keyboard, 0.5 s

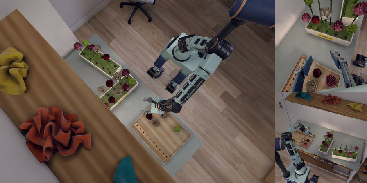R 45 1042 91, -53 85 8, 15 -1 99, 68. Base. Camera 1260, 0 98 18, 100 0 0

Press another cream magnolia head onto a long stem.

> d76 f64 s67 q6 j2
